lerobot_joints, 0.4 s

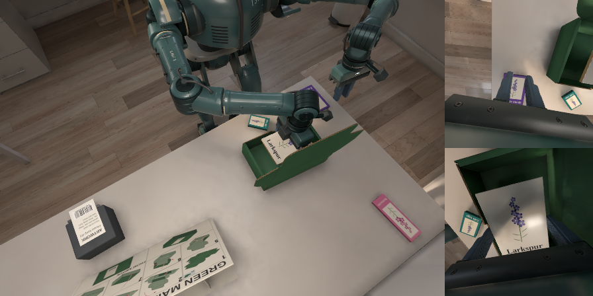R joints 94 7 -88 68 -87 94 -32, 521 4 103, 0 0 -100, 100 5 0, 99. L joints 95 54 -80 112 -91 96 58, 453 230 146, 18 0 -98, 2 -100 0, 24. Torso joints 274. Base. Camera 774 -314 836, -39 15 -91, 39 92 -2
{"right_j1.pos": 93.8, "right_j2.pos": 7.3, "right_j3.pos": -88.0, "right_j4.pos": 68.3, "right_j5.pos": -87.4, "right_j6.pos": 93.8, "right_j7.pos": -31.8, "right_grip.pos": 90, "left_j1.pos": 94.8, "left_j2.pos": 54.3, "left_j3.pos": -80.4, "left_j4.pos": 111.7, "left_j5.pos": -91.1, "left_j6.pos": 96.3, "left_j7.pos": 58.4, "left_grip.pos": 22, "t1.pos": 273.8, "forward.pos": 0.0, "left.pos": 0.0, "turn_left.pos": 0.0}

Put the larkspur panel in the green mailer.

{"right_j1.pos": 87.1, "right_j2.pos": 6.2, "right_j3.pos": -91.7, "right_j4.pos": 65.6, "right_j5.pos": -91.8, "right_j6.pos": 87.1, "right_j7.pos": -33.4, "right_grip.pos": 81, "left_j1.pos": 94.7, "left_j2.pos": 54.3, "left_j3.pos": -80.4, "left_j4.pos": 111.7, "left_j5.pos": -91.1, "left_j6.pos": 96.2, "left_j7.pos": 58.4, "left_grip.pos": 22, "t1.pos": 273.8, "forward.pos": 0.0, "left.pos": 0.0, "turn_left.pos": 0.0}
